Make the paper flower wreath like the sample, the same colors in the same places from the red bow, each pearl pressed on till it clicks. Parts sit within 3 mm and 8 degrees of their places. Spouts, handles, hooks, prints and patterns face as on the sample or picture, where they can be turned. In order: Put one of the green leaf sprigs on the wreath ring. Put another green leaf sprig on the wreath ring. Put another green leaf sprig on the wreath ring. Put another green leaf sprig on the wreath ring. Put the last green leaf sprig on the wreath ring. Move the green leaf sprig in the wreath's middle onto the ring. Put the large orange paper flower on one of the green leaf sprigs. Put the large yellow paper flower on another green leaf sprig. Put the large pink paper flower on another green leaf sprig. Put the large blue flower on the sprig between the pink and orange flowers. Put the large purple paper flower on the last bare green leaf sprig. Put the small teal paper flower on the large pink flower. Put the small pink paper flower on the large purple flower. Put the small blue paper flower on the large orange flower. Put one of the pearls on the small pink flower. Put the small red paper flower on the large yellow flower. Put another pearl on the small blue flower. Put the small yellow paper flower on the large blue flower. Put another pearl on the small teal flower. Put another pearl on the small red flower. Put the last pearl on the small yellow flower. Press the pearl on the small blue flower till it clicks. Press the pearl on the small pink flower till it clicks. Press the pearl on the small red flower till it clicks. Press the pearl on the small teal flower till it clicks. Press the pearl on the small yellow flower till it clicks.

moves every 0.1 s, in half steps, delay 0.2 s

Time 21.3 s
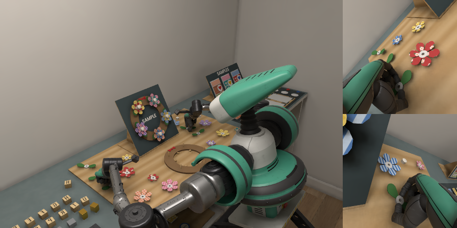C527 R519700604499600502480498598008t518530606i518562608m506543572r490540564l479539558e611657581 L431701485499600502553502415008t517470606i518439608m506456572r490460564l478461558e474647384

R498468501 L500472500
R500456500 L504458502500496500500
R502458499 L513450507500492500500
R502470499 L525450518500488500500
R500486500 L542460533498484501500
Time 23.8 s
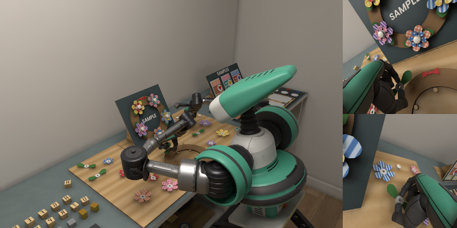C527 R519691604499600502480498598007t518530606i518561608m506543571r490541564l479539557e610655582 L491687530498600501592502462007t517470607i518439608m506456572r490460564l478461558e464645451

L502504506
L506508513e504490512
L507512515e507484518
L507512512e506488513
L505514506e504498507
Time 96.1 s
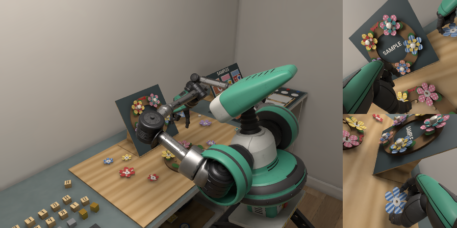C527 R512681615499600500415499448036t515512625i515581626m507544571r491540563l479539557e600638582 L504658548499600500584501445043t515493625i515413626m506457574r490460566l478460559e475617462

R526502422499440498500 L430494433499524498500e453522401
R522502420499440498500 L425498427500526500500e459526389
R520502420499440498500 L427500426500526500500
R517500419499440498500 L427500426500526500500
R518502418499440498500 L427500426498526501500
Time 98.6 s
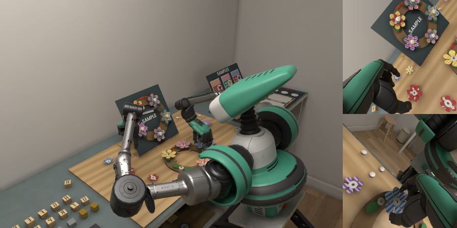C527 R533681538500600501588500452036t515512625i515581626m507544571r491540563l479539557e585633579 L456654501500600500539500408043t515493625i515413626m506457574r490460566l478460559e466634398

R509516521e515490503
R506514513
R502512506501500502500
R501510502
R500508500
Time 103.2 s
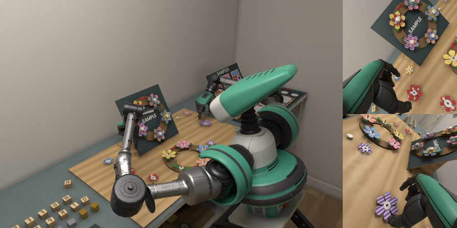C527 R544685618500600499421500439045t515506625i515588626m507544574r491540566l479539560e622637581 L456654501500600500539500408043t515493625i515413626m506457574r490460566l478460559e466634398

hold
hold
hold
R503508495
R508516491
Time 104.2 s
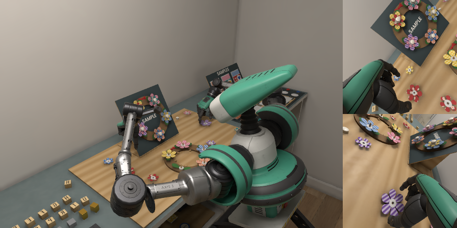C527 R545691617500600499419500441045t515506625i515588626m507544574r491540566l479539560e625639580 L456654501500600500539500408043t515493625i515413626m506457574r490460566l478460559e466634398

R500512500
R500506500
hold
hold
Rt500501500i500498500
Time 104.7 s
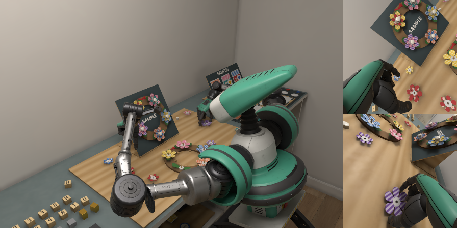C527 R545695617500600499419500441045t515506625i515588626m507544574r491540566l479539560e625641580 L456654501500600500539500408043t515493625i515413626m506457574r490460566l478460559e466634398

Rt500504500i500496500
hold
Ri500496500
Rt500503500i500496500
Rt500503500i500496500
Rt500503500
Rt500501500
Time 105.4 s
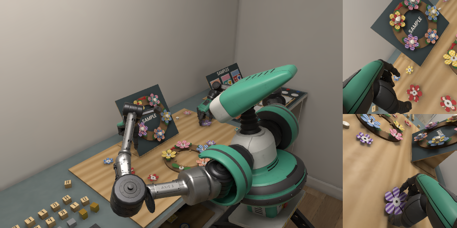C527 R545695617500600499419500441037t515511625i515581626m507544574r491540566l479539560e625641580 L456654501500600500539500408043t515493625i515413626m506457574r490460566l478460559e466634398

Rt500501500i500498500m500500499r499500498l500500499
Rt500502500i500497500m500500498l500500498
R500498500m500500497r500500498
R500492500r500501498l500501498
R500482500t500503500
R500466497502502499500
R498452491
R491448476500506500500
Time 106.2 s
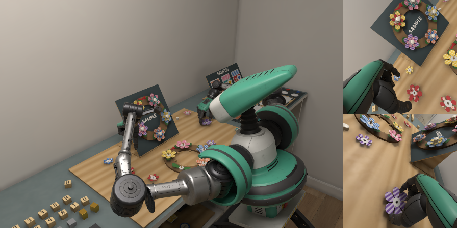C527 R545693617500600500419500442036t515511625i515581626m507544571r490541563l478540557e625640580 L456654501500600500539500408043t515493625i515413626m506457574r490460566l478460559e466634398

R484454459500508500500e521484494
R475466435500510500500e526486491
R468480413498512501500
R463490401498512501500
R462496399500512500500
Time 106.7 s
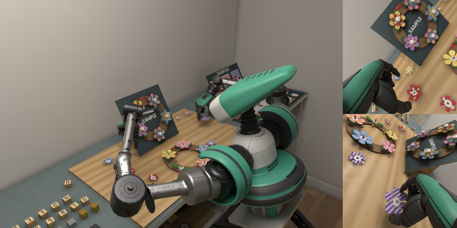C527 R541682606501600500415501448036t515511625i515581626m507544571r490541563l478540557e630637579 L456654501500600500539500408043t515493625i515413626m506457574r490460566l478460559e466634398

R461500398500514500500
R461500398498514501500
R461500398498514501500e494490502
R462500399498514501500e485482504
R462500399498514501500
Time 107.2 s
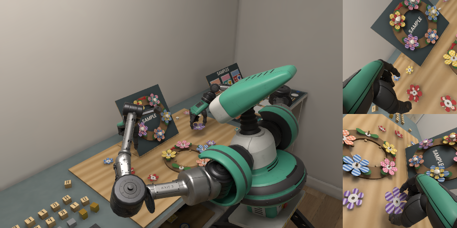C527 R529681575501600500408501460036t515511625i515581626m507544571r490541563l478540557e633636577 L456654501500600500539500408043t515493625i515413626m506457574r490460566l478460559e466634398

R461500398500514500500
R461500398500514500500
R461500398498514501500
R462500399498514501500e434464505
R462498399498514501500e423456501
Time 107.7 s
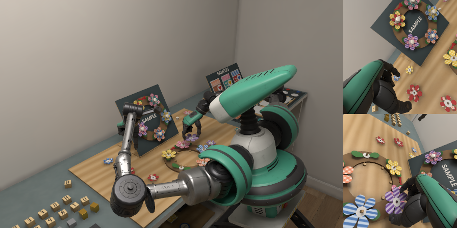C527 R518682548501600501404501472036t515511625i515581626m507544571r490541563l478540557e621631580 L456654501500600500539500408043t515493625i515413626m506457574r490460566l478460559e466634398

R462498399500514500500
R463500404500512500500
R469500417498510501500
R474500433498510501500
R483498454498508501500e452482485
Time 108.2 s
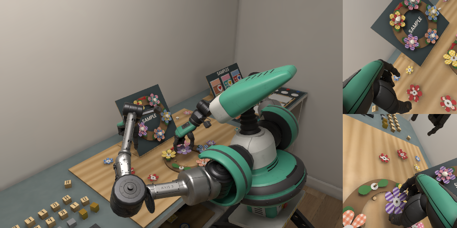C527 R509682524501600501402501482036t515511625i515581626m507544571r490541563l478540557e603622579 L456654501500600500539500408043t515493625i515413626m506457574r490460566l478460559e466634398

R491500474e473486489
R496500488
hold
L500498500
hold
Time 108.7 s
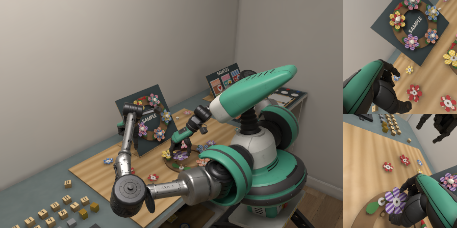C527 R505682515500600500401500487036t515511625i515581626m507544571r490541563l478540557e591618576 L456654501500600500539500408043t515493625i515413626m506457574r490460566l478460559e466634398

R502500499
R503504487
R507510477
R507516474
R505516478
R501514486
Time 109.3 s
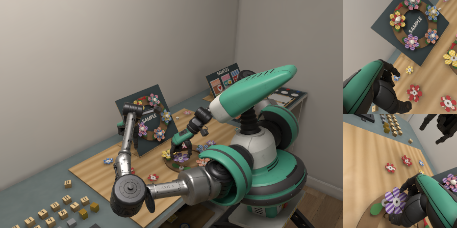C527 R506683511500600500401500487036t515511625i515581626m507544571r490541563l478540557e589618576 L456654501500600500539500408043t515493625i515413626m506457574r490460566l478460559e466634398

R502512493
R502510499
R500508500
R500510500
R502512499
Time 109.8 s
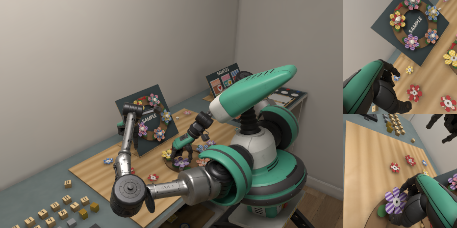C527 R506687509500600500401500487036t515511625i515581626m507544571r490541563l478540557e586619575 L456654501500600500539500408043t515493625i515413626m506457574r490460566l478460559e466634398

R502514499
R500514500
R500512500
R500508500t500502500
R500504500t500501500i500499500
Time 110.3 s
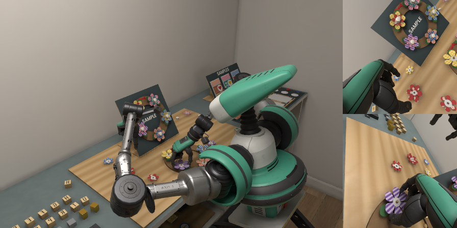C527 R506691509500600500401500487036t515511625i515581626m507544571r490541563l478540557e585621576 L456654501500600500539500408043t515493625i515413626m506457574r490460566l478460559e466634398

Rt500499500i500501500e499492496
Rt500498500i500502500
Rt500498500i500502500
Rt500497500i500503500
Rt500497500i500505500m500500501r500500501l500500501
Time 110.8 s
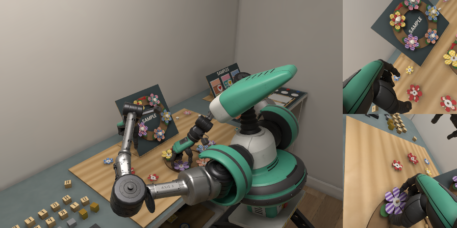C527 R506691509500600500401500487038t515510625i515582626m507544571r490541563l478540557e585620575 L456654501500600500539500408043t515493625i515413626m506457574r490460566l478460559e466634398

Rm500500502r500500502
Rm500500503
Rr500500502l500500501
hold
R500490500r500499501
R502480499l501499501
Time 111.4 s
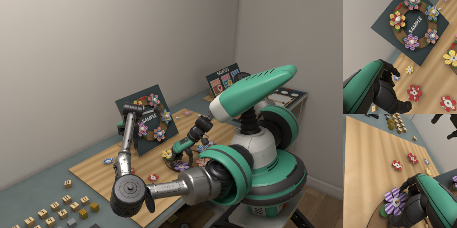C527 R506691509500600500401500487044t515507625i514587626m507544574r490541565l478540558e585620575 L456654501500600500539500408043t515493625i515413626m506457574r490460566l478460559e466634398

R502460499500498500500
R501442502500496500500
R502422506500492500500
R505408509500490500500
R511402517500488500500e543476499
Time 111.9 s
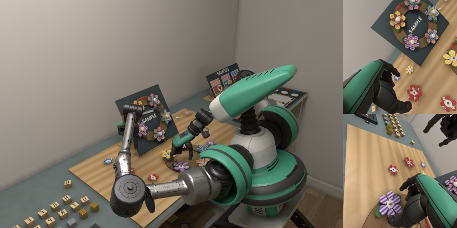C527 R507681509500600500401500485044t515507625i514587626m507544574r490540566l479539559e587617575 L456654501500600500539500408043t515493625i515413626m506457574r490460566l478460559e466634398

R516406526502488499500e545484502
R522420539500490500500e552498507
R528440550499490498500
R535462562500490500500
R541484572500490500500
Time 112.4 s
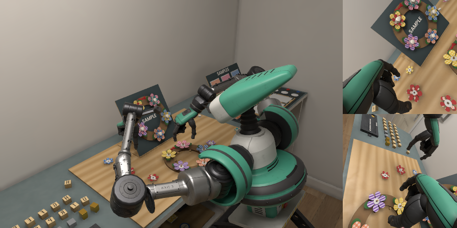C527 R511657516500600500403500474044t515507625i514587626m507544574r490540566l479539559e600613576 L456654501500600500539500408043t515493625i515413626m506457574r490460566l478460559e466634398

R546494581499488498500
R551498588500488497500
R553500591502488499500e577538497
R552500592502488499500e571532492
R550498590502488499500
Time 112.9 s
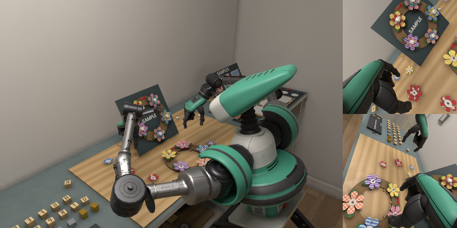C527 R525654540500600500407500463044t515507625i514587626m507544574r490540566l479539559e623626578 L456654501500600500539500408043t515493625i515413626m506457574r490460566l478460559e466634398

R550498590502486499500
R552500589500486500500
R552500589500488500500
R549500589502488499500
R547500586502488499500
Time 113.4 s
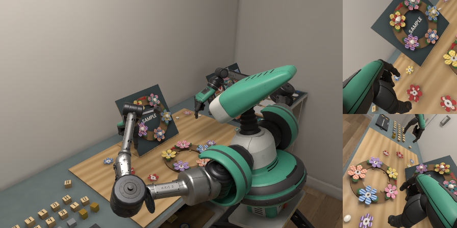C527 R537653562500600500412499453044t515507625i514587626m507544574r490540566l479539559e635633576 L456654501500600500539500408043t515493625i515413626m506457574r490460566l478460559e466634398

R541500572502490499500
R534500557502492499500
R522500539
R513498523500498497500
R505498509
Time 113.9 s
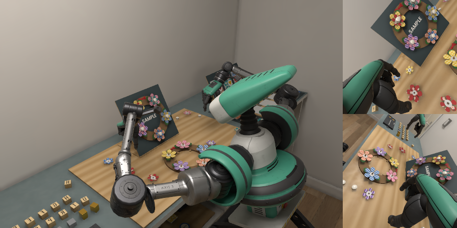C527 R549654583500600500416500445044t515507625i514587626m507544574r490540566l479539559e641637574 L456654501500600500539500408043t515493625i515413626m506457574r490460566l478460559e466634398

hold
hold
hold
B500498500
B500495500
B500493500
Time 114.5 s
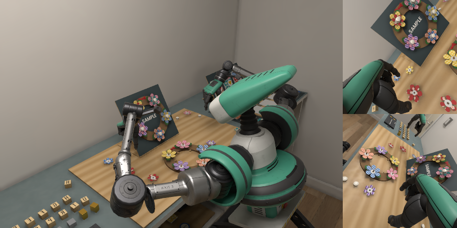C527 R550653584501600500417501445044t515507625i514587626m507544574r490540566l479539559e640637574 L456654501500600500539500408043t515493625i515413626m506457574r490460566l478460559e466634398

hold
B500498500
B500499500
B500498500
B500497500
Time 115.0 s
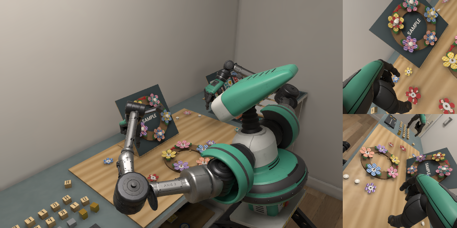C527 R551653586501600500417501445044t515507625i514587626m507544574r490540566l479539559e642636576 L458654503500600500539500408043t515493625i515413626m506457574r490460566l478460559e468634400

B500495500
B500495500
B500494500
B500493500
B500493500
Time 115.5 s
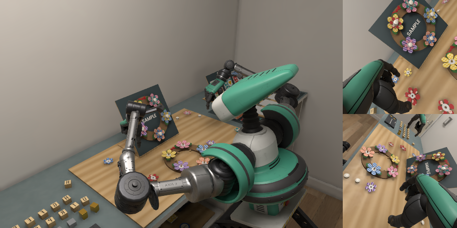C527 R553654588501600500417501445044t515507625i514587626m507544574r490540566l479539559e643636578 L459654505500600500539500408043t515493625i515413626m506457574r490460566l478460559e469634402

B500492499
B500491499
B500491500
B500491500
B500490500
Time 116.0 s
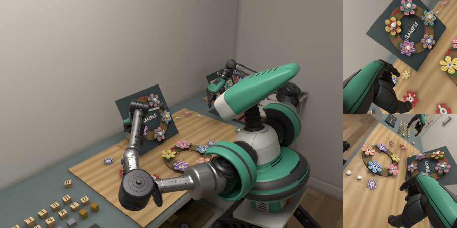C527 R556653591501600500416501445044t515507625i514587626m507544574r490540566l479539559e647636581 L462654508500600500539500408043t515493625i515413626m506457574r490460566l478460559e472634406

B500490500
B500490500
B500489500
B501489500
B501489499
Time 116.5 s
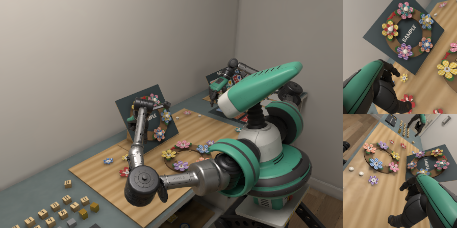C527 R559653595501600500416501445044t515507625i514587626m507544574r490540566l479539559e650636585 L466654512500600500539500408043t515493625i515413626m506457574r490460566l478460559e476634410

B500489499
B500490500
B500490500
B500490500
B500491500
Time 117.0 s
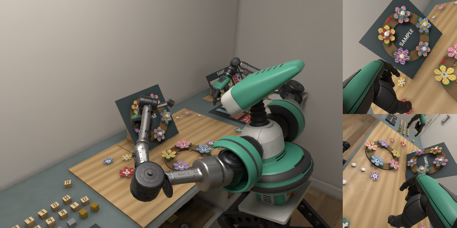C527 R563653599501600500416501445044t515507625i514587626m507544574r490540566l479539559e654636590 L470654517500600500539500408043t515493625i515413626m506457574r490460566l478460559e480634414

B500491500
B500491500
B500492500
B500493499
B500494499
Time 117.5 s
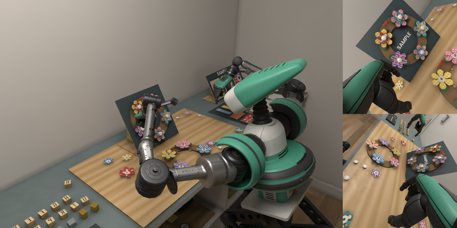C527 R567653603501600500416501445044t515507625i514587626m507544574r490540566l479539559e657636593 L473654520500600500539500408043t515493625i515413626m506457574r490460566l478460559e483634418

B500495500
B500496500
B500496500
B500497500
B500498500
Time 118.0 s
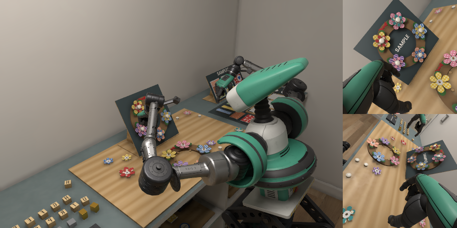C527 R569653605501600500416501445044t515507625i514587626m507544574r490540566l479539559e659636595 L475654523500600500539500408043t515493625i515413626m506457574r490460566l478460559e484634420

hold
hold
hold
hold
hold
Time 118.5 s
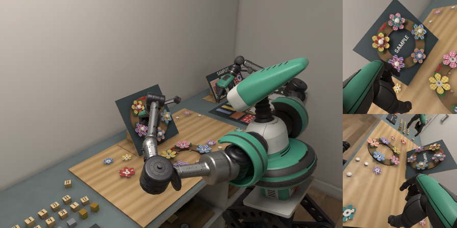C527 R569653606501600500416501445044t515507625i514587626m507544574r490540566l479539559e660636596 L475654523500600500539500408043t515493625i515413626m506457574r490460566l478460559e485634421

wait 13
R500504500e497510503 L500506500e500512503
R498520501e492532506 L498520501e492542512
R497538503499500498500e489556512 L497538503499500498500e482570520
R495550504e487574513 L495552504e479588522
R497558503499500498500e490578513 L497558503499500498500e481592521
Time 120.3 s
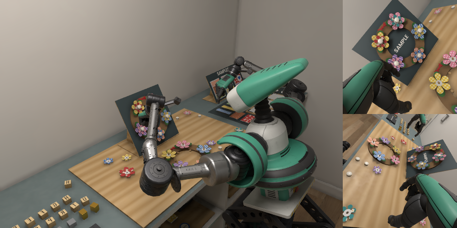C527 R569655606501600500416501445044t515507625i514587626m507544574r490540566l479539559e659639596 L475656523500600500539500408043t515493625i515413626m506457574r490460566l478460559e484638421

R500556500e493572511 L500556500e483586517
R502546499e492566509 L502548499e484578518
R502538499e492560509 L503540497e484570518
R502534499e492558509 L502534499e484568521
R502532499e492558509 L502532499e482570525
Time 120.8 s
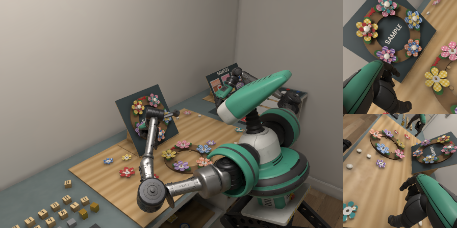C527 R569672606502600499416501445044t515507625i514587626m507544574r490540566l479539559e657662600 L475672524501600499539499408043t515493625i515413626m506457574r490460566l478460559e478665427

R503524497501500502500e487558513 L503524497e480568529
R503508495e483552514 L505508496500500503500e482556532
R503496495 L504494499e489528522
Le496506508
R502498499
